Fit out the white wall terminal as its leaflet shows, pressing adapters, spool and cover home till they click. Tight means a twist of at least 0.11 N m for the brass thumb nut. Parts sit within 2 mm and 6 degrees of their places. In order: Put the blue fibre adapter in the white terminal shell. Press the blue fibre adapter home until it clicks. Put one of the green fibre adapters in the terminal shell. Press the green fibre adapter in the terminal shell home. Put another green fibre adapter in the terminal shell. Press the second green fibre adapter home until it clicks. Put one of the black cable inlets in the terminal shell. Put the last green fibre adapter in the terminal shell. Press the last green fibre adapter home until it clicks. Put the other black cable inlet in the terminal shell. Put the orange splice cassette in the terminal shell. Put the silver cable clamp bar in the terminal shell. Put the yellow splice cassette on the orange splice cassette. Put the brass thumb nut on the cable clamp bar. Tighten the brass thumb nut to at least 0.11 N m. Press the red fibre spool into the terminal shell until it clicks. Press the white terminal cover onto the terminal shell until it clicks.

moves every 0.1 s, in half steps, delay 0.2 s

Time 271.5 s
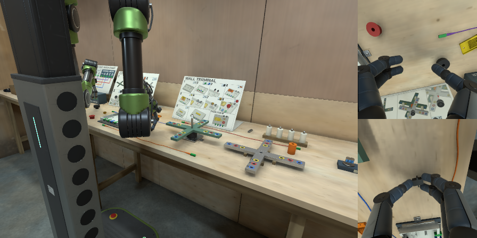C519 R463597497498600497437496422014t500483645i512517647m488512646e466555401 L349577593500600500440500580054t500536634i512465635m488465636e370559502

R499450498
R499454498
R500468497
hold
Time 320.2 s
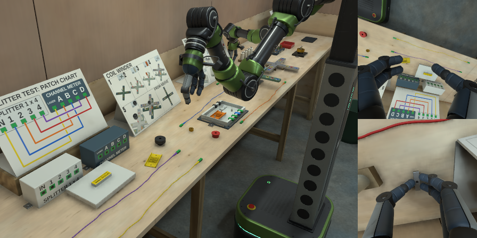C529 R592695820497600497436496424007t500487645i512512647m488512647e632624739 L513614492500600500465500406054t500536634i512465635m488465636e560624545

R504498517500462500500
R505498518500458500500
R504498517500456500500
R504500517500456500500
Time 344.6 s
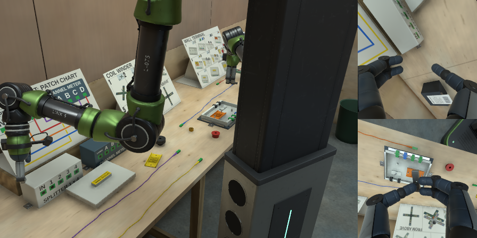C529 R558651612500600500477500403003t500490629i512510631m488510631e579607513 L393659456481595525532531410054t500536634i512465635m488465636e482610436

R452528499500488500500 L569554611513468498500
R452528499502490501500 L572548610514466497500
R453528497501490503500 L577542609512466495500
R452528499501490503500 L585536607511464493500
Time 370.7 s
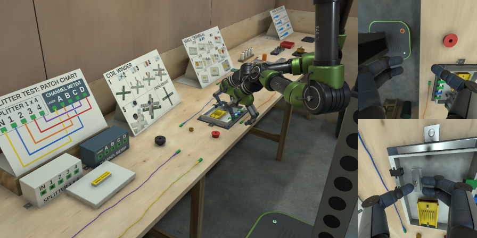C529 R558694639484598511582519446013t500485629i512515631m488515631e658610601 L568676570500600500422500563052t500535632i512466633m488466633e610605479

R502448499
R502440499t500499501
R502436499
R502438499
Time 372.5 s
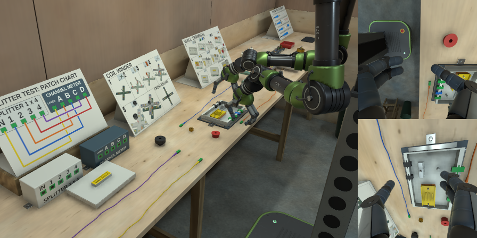C529 R558678639484598511582519446109t500436648i512562649m488562649e663610600 L568676570500600500422500563052t500535632i512466633m488466633e610605479

hold
R494494492500498500500t500508500i500491500m500491500 L502500496
R487492484499496498500t500512500i500488500m500488500 L500500493
R476488475498494497500t500510499i500489499m500489499 L501500487
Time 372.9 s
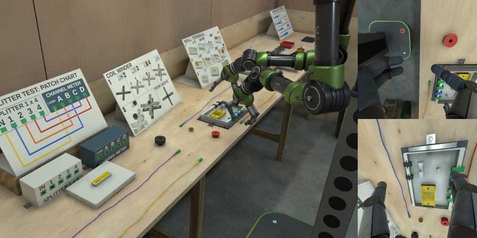C529 R558678639484598511582519446126t500425646i512573647m488574647e663610600 L568676570500600500422500563052t500535632i512466633m488466633e610605479

R472488468496490493500t500509499i500490499m500490499 L502498484
R467490465496490493500t500510500i500489500m500489500 L503498483
R466494463496488493500t500511500i500488500m500488500 L502498484
R464496461497488495500t500511500i500488500m500488500 L501500483
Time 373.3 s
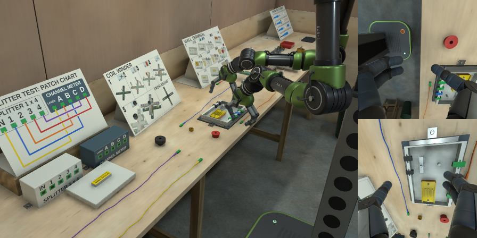C529 R555676635486599510584517449104t500438646i512559647m488560647e660610600 L568676569500600500422500563052t500535632i512466633m488466633e610604478

R464498461497488495500t500511500i500488500m500488500 L501500483
R464498461497488495500t500511500i500488500m500488500 L502500482
R464498461497488495500t500511500i500488500m500488500 L502498482
R466500460497488495500t500511500i500488500m500488500 L502498482
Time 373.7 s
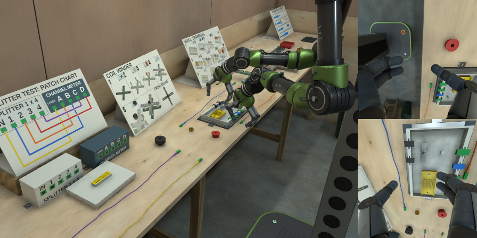C529 R548676628489599506588513455073t500453646i512543647m488544647e653610602 L568676566500600500422500563052t500535632i512466633m488466633e612603475

R466500460498488497500t500512500i500488500m500488500 L502498482
R466500460498488497500t500512500i500489500m500488500 L502500482
R466500460498488497500t500511500i500495500m500495500 L503500483
R466500460498488497500t500506500i500496500m500495500 L503500483
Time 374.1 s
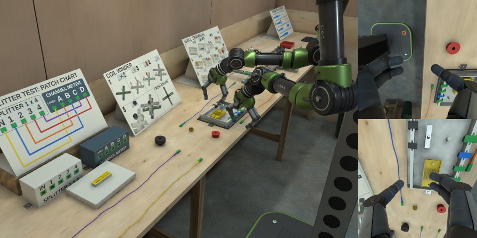C529 R543676623492600505591510460049t500465646i512531647m488531647e649609602 L568676563500600500422500563052t500535632i512466633m488466633e613602474

R466500460498488497500t500503499 L503498483
R466498460498488497500t500505498i500494499m500494499 L502498482
R468500459498488497500t500501500i500499500m500499500 L502498482
R468500459498488497500 L502500482
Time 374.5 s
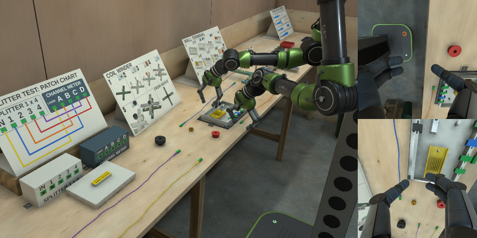C529 R537676616493600503594507466032t500475646i512524647m488524647e642608602 L568676561500600500422500563052t500535632i512466633m488466633e615601472

R469500458499488496500 L503500483
R468500459499488496500 L503500483
R469500458499488498500m500501500 L503498483
R469500458499488498500 L503498483
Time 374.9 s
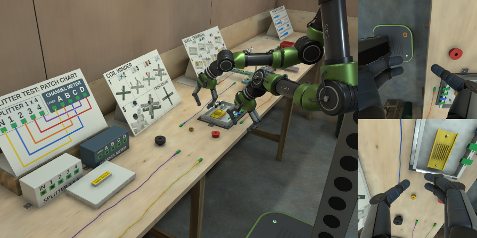C529 R531677609496600502596504474029t500476646i512523647m488522647e634606601 L568676557500600500422500563052t500535632i512466633m488466633e617600470

R471502460499490498500 L503498483
R471502460499490498500 L503500483
R469504458499488498500 L503500483
R471508460499488498500 L503500483
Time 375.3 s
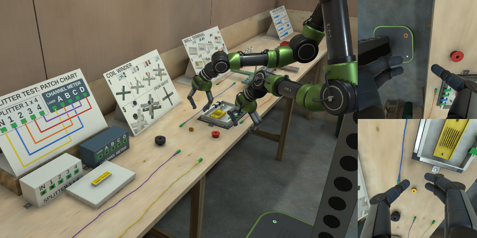C529 R526677603497600501598503479030t500476646i512523647m488523647e630605600 L569676555500600500422500563052t500535632i512466633m488466633e619599469

R471512460499488498500 L503498483
R474518462499490498500 L503498483
R476522463499490498500 L503498486
R479528466499490498500 L503500486
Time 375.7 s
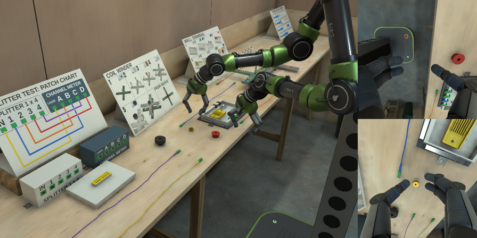C529 R521679596499600501599501486030t500476646i512523647m488523647e623602598 L569676552500600500422500563052t500535632i512466633m488466633e621598467

R482532469499492498500 L504500488
R485528474500492500500 L502500489
R489522481 L503498493
R495512489 L502498496
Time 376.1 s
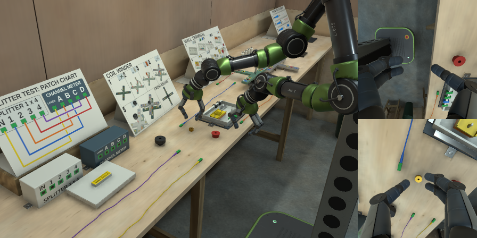C529 R517683590500600500600500491030t500476646i512523647m488523647e616598596 L569676550500600500422500563052t500535632i512466633m488466633e623597466

R499506496
R502500499498500501500
hold
hold
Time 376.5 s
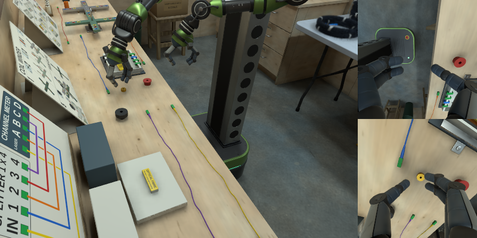C540 R446656492499600500561500579030t500476646i512523647m488523647e493566576 L507646514500600500404500471052t500535632i512466633m488466633e607566513

hold
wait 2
L500500504
hold
hold
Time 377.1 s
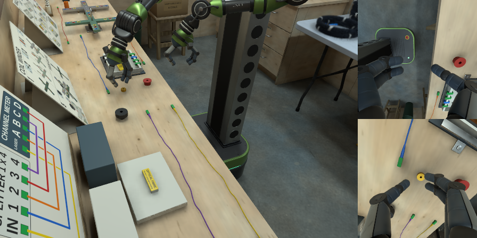C540 R446656491500600500561500579030t500476646i512523647m488523647e493566576 L507646514500600500404500471052t500535632i512466633m488466633e607566513

hold
R507516505
R512532507
R512542507
R507538503
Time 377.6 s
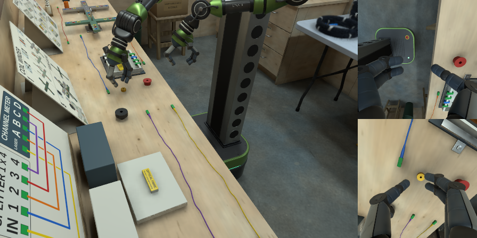C540 R446658492500600500561500579030t500476646i512523647m488523647e493566575 L507646514500600500404500471052t500535632i512466633m488466633e607566513

R503530503
R501522503
R501512503
hold
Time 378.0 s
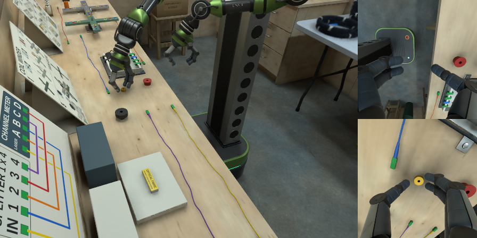C540 R447663492500600500561500579030t500476646i512523647m488523647e492564572 L507646514500600500404500471052t500535632i512466633m488466633e607566513

hold
Rt500505500i500496500m500496500
Rt500506500i500495500m500495500
Rt500506500i500495500m500495500
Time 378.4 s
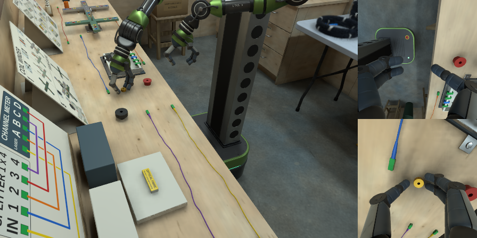C540 R447665492500600500561500579030t500476646i512523647m488523647e491563571 L507646514500600500404500471052t500535632i512466633m488466633e607566513

Rt500506500i500495500m500495500
Rt500506500i500495500m500495500
Rt500506500i500495500m500495500
Rt500506500i500495500m500495500
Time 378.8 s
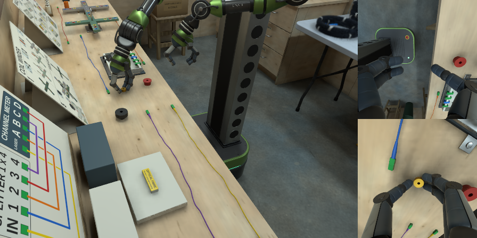C540 R447665492500600500561500579018t500483646i512517647m488518647e491563571 L507646514500600500404500471052t500535632i512466633m488466633e607566513

Rt500502499i500499499m500499499
R501500503t500506497i500496498m500495498
Rt500511495i500492497m500492497
Rt500514494i500490496m500489496
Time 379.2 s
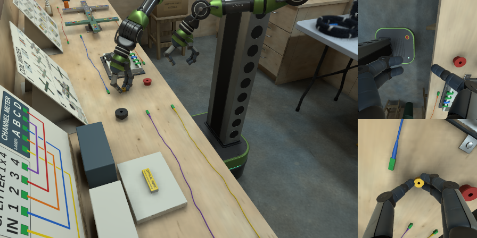C540 R447665492500600500561500579012t500486646i512515647m488515647e491563571 L507646514500600500404500471052t500535632i512466633m488466633e607566513

R501494503t500512494
R501488503t500512495i500490496m500489496
R501482503
R501476503
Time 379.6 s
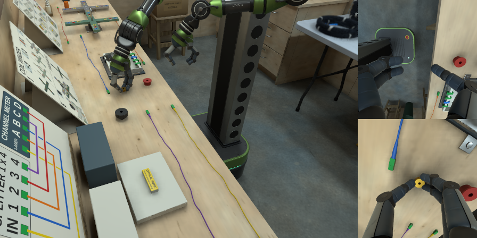C540 R447665492500600500561500579009t500488645i512514646m488515647e491563571 L507646514500600500404500471052t500535632i512466633m488466633e607566513

R501468503
R501460503
R501454503
R501450503
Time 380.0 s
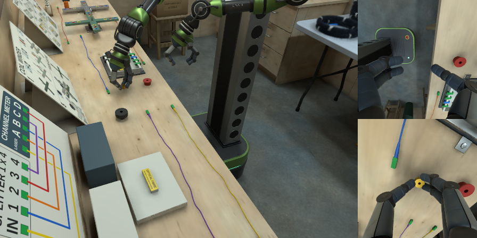C540 R447661492500600500561500579009t500488645i512514646m488515647e493565574 L507646514500600500404500471052t500535632i512466633m488466633e607566513

R501450503
R501454503
R501468503
R501482503
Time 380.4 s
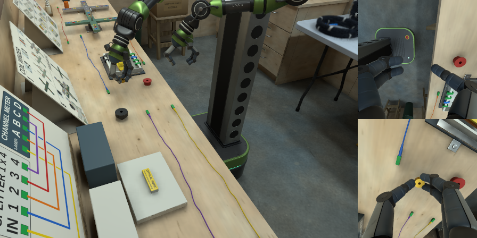C540 R447653492500600500561500579009t500488645i512514646m488515647e495568578 L507646514500600500404500471052t500535632i512466633m488466633e607566513

hold
hold
hold
hold
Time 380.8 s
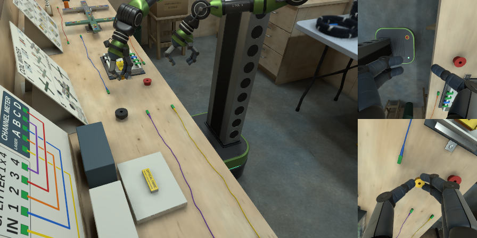C540 R447650492500600500561500579009t500488645i512514646m488515647e496569580 L507646514500600500404500471052t500535632i512466633m488466633e607567513

hold
R490492524501508498500
R478488547501518498500
R466486579502530496500
R461490601502538496500 L500498504
R458492613501544498500
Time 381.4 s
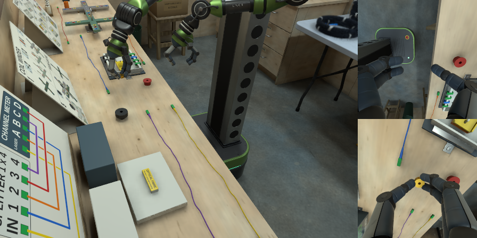C540 R446649495500600500564500577009t500488645i512514646m488515647e496570582 L507646514500600500404500471052t500535632i512466633m488466633e607566513

R459496617501546498500
R461496618500546500500
R462496619502546501500
R467496618502546501500
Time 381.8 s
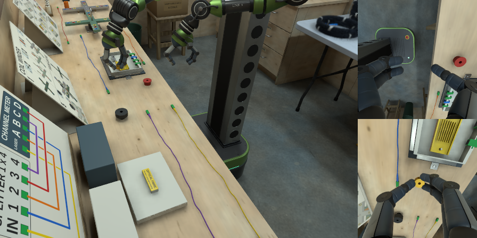C540 R439648512502600500580498560009t500488645i512514646m488515647e499574593 L507646515500600500404500471052t500535632i512466633m488466633e607567513

R469498617501548503500
R469500617501548503500t500511496m500488495
R469502617501546503500
R470508615503546503500
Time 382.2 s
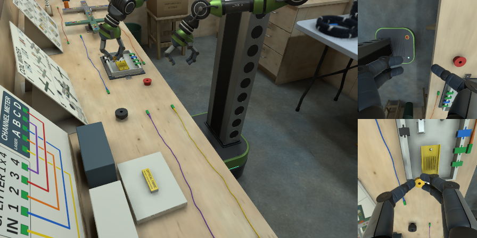C540 R432648533502600499594498533009t500488645i512514646m488515647e504578605 L507646515500600500404500471052t500535632i512466633m488466633e607567513

R474516612503544503500
R479524593501538503500
R484528571501528503500
R492522542
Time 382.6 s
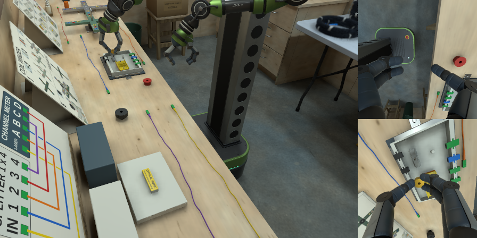C540 R427649550501600499599499511009t500488645i512514646m488514646e506579610 L507646515500600500404500471052t500535632i512466633m488466633e607567513

R498512521502508501500
hold
R501500503
hold
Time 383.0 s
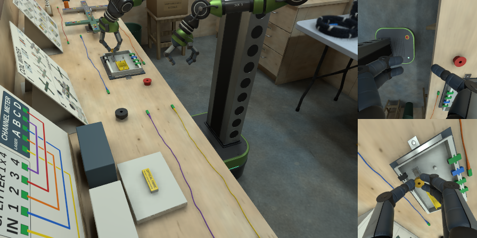C540 R425653559500600500600500498009t500488645i512514646m488514646e508579612 L507646515500600500404500471052t500535632i512466633m488466633e607567513

hold
R501506498
R500512494
R501514492
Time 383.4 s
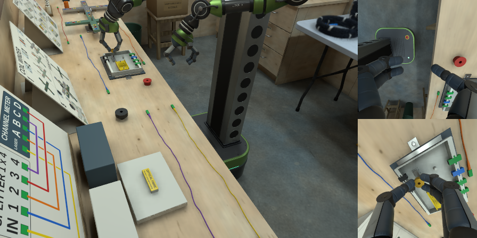C540 R425653559500600500600500498009t500488645i512514646m488514646e508579612 L507646515500600500404500471052t500535632i512466633m488466633e607567513

R500512494
R502508496
R501506498
R503506499
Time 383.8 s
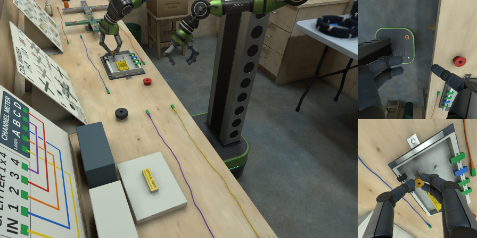C540 R425655558500600500600500498009t500488645i512514646m488514646e507579611 L507646515500600500404500471052t500535632i512466633m488466633e607567513

R502506501
hold
hold
hold
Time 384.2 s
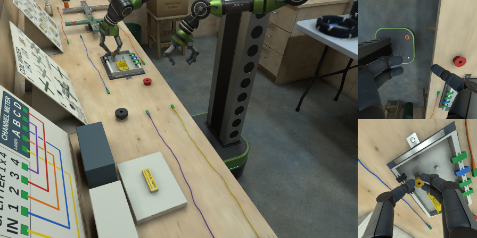C540 R425657557500600500600500498009t500488645i512513646m488514646e506579611 L507646515500600500404500471052t500535632i512466633m488466633e607567513

R502502501
R502506501
R502508501
R501508503
R501506503
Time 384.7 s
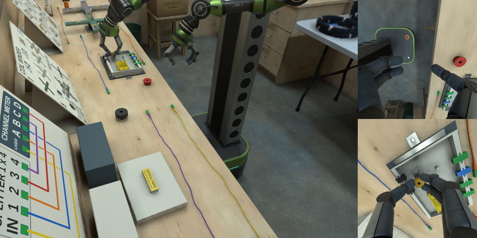C540 R425658557500600500600500498009t500488645i512513646m488514646e506579611 L507646515500600500404500471052t500535632i512466633m488466633e607567513

hold
hold
hold
R502500501500544500500
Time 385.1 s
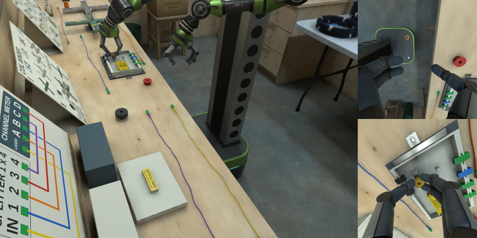C540 R425658557500600500600500498009t500488645i512513646m488514646e506579611 L507646515500600500404500471052t500535632i512466633m488466633e607567513

R503500503500586500500
R503498503499620502500
R503498503501632503500
R504498502501636503500
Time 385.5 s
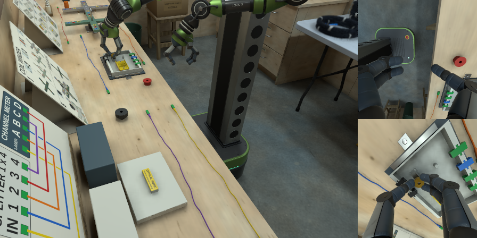C540 R425659558501600499593499462009t500487645i512513646m488514646e502578607 L507646515500600500404500471052t500535632i512466633m488466633e607567513

R504498502502636501500
R504498502502636501500
R504498502501636498500
R504498500501636498500
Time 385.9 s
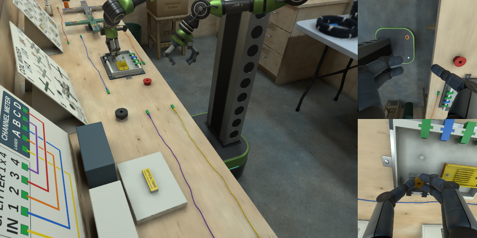C540 R426659558499600499549499413009t500487646i512513646m488514646e496576600 L507646515500600500404500471052t500535632i512466633m488466633e607567513

R504498500501636498500
R503498499501636498500
R503498499501636498500m500490496
R503498497499638497500
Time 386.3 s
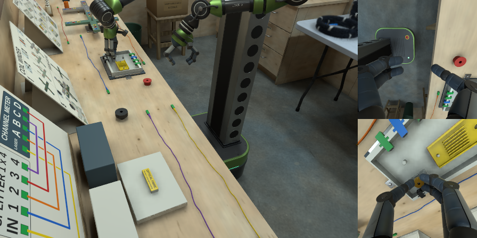C540 R426659558499600500474499404009t500487646i512513646m488514646e485570593 L507646515500600500404500471052t500535632i512466633m488466633e607567513

R503498497499638497500
R503498497498636499500
R502498496498636499500
R501498498498636499500
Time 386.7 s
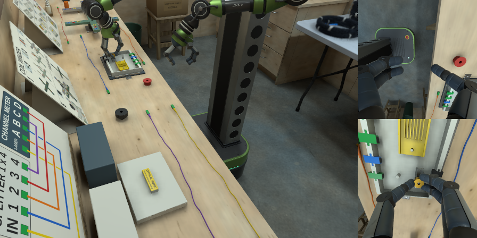C540 R426659557499600500409499458009t500487646i512513646m488514646e477567593 L507646515500600500404500471052t500535632i512466633m488466633e607567513

R499498497498636499500
R499498497498636499500
R499498497498636499500
R498498499497636501500
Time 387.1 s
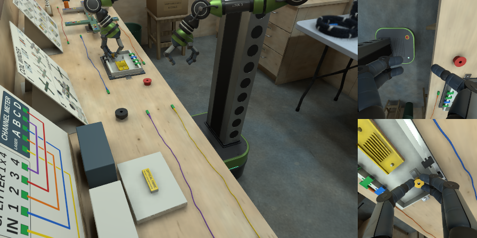C540 R426659557499600501403499525009t500487646i512513646m488514646e479570598 L507646515500600500404500471052t500535632i512466633m488466633e607567513

R498498499497636501500
R497498501497636501500
R497498501497636501500
R499498502497636501500
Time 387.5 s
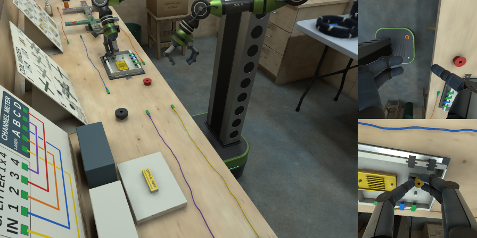C540 R426659556500600501448499585009t500487646i512513646m488514646e489575606 L507646515500600500404500471052t500535632i512466633m488466633e607567513

R499498502499630502500
R500498500497592501500
R500498500497552503500
hold
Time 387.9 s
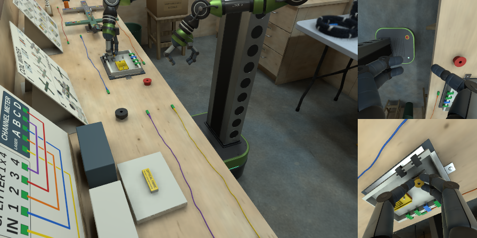C540 R425659557501600501521499598009t500487646i512513646m488514646e501578611 L507646515500600500404500471052t500535632i512466633m488466633e607567513

hold
R502498501
hold
Rt500506498i500496499m500495499
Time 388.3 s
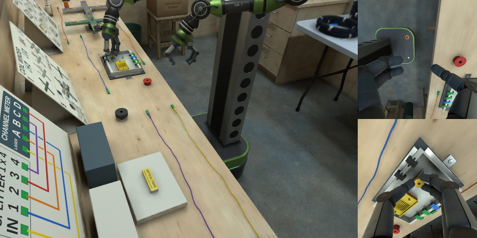C540 R425659557500600500535501594009t500487646i512513646m488514646e504579613 L507646515500600500404500471052t500535632i512466633m488466633e607567513

Rt500501500i500499500m500499500
Rt500498500i500501500m500501500
Rt500497500i500502500m500502500
Rt500496499i500504499m500503499
Rm500504499
Ri500503500
Rt500497500i500501500m500501500
Ri500501501
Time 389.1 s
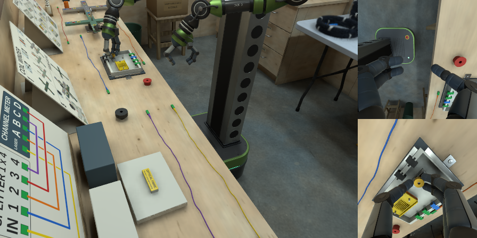C540 R425658557499600500535501594017t500483645i512517646m488518646e505579613 L507646515500600500404500471052t500535632i512466633m488466633e607567513

R503498503
R503498503501476498500
R505498504503436499500m500500501
R504498502501398498500
R503498499500374500500
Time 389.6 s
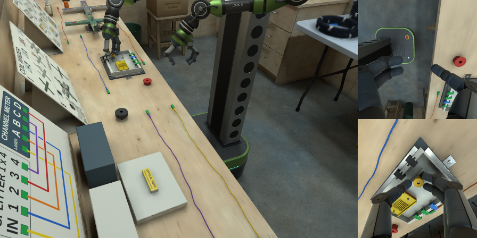C540 R426658557500600500529500596022t500480645i512519647m488519646e504579613 L507646515500600500404500471052t500535632i512466633m488466633e607567513

R501498498498366499500
R503498499498364499500
R504496500499364497500
R504496502499364497500
